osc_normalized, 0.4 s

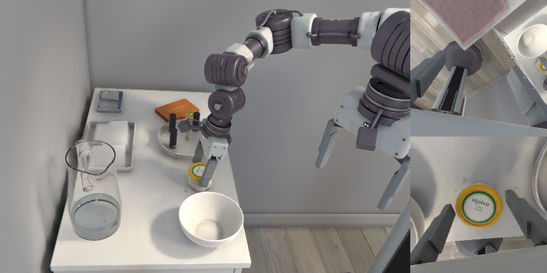R 442 -497 50, 17 -9 -98, -50 -86 0, 84. L 505 -103 363, 0 0 -100, 0 -100 0, 104. Camera 1019 55 771, -58 -55 -60, -74 66 10

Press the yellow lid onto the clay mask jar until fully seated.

[-0.001, 0.003, 0.035, 0.000, 0.000, 0.000, -0.68, -0.001, 0.002, 0.001, 0.000, 0.000, 0.000, -1.00]
